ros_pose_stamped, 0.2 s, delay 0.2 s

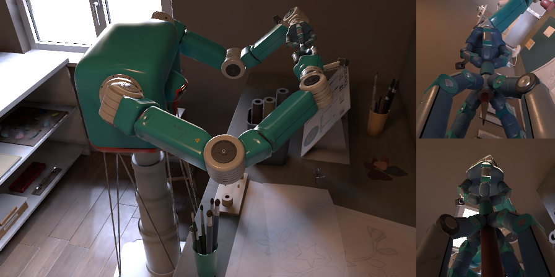R 532 -43 544, -1 100 0, -43 0 -90, 8, tips 0 -9 123, 12 0 123, 0 13 123, -10 0 123. L 531 32 546, -1 -100 0, -96 1 -27, 10, tips 0 12 122, 12 0 122, 0 -12 123, -12 0 122. Base. Camera 352 -1133 1031, -9 81 -59, 100 8 -4
right_pose: {position: {x: 0.5317, y: -0.0427, z: 0.5442}, orientation: {x: -0.689, y: 0.155, z: 0.160, w: 0.690}}
right_gripper: {position: 0.0082}
right_thumb: {thumb_x: 0.0000, thumb_y: -0.0089, thumb_z: 0.1226}
right_index: {index_x: 0.0116, index_y: 0.0000, index_z: 0.1229}
right_middle: {middle_x: 0.0000, middle_y: 0.0127, middle_z: 0.1230}
right_ring: {ring_x: -0.0099, ring_y: 0.0000, ring_z: 0.1226}
left_pose: {position: {x: 0.5310, y: 0.0322, z: 0.5461}, orientation: {x: 0.426, y: -0.567, z: 0.560, w: 0.428}}
left_gripper: {position: 0.0105}
left_thumb: {thumb_x: 0.0000, thumb_y: 0.0117, thumb_z: 0.1221}
left_index: {index_x: 0.0118, index_y: 0.0000, index_z: 0.1222}
left_middle: {middle_x: 0.0000, middle_y: -0.0122, middle_z: 0.1226}
left_ring: {ring_x: -0.0122, ring_y: 0.0000, ring_z: 0.1221}
base: {forward: 0.0000, left: 0.0000, turn_left: 0.000}

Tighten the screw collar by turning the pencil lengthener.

right_pose: {position: {x: 0.5316, y: -0.0431, z: 0.5438}, orientation: {x: -0.690, y: 0.154, z: 0.160, w: 0.689}}
right_gripper: {position: 0.0164}
right_thumb: {thumb_x: 0.0000, thumb_y: -0.0138, thumb_z: 0.1228}
right_index: {index_x: 0.0164, index_y: 0.0000, index_z: 0.1229}
right_middle: {middle_x: 0.0000, middle_y: 0.0175, middle_z: 0.1231}
right_ring: {ring_x: -0.0147, ring_y: 0.0000, ring_z: 0.1227}
left_pose: {position: {x: 0.5310, y: 0.0331, z: 0.5464}, orientation: {x: 0.426, y: -0.565, z: 0.561, w: 0.430}}
left_gripper: {position: 0.0001}
left_thumb: {thumb_x: 0.0000, thumb_y: -0.0103, thumb_z: 0.1071}
left_index: {index_x: -0.0182, index_y: 0.0020, index_z: 0.0992}
left_middle: {middle_x: -0.0020, middle_y: 0.0198, middle_z: 0.0976}
left_ring: {ring_x: 0.0178, ring_y: 0.0020, ring_z: 0.0991}
